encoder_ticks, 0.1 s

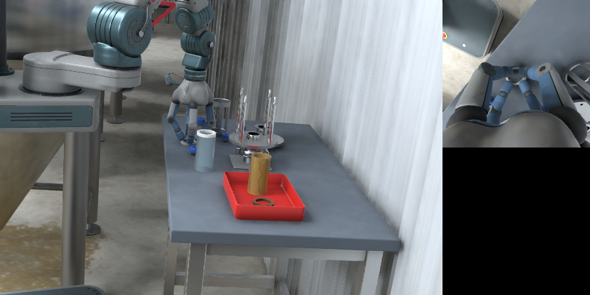R joints 35 -68 32 128 0 20 48, 446 70 24, 0 0 -100, 97 -26 0, 25, tips 0 -22 158, 21 0 158, 0 22 158, -23 0 158. Torso joints 586. Camera -151 -1603 577, 36 88 -31, 93 -35 10
2445,1270,2408,3508,2049,2277,2597,25,0,-22,158,21,0,158,0,22,158,-23,0,158,586

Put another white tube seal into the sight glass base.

2445,1271,2406,3508,2049,2281,2597,10,0,-14,155,11,0,154,0,12,154,-15,0,154,586
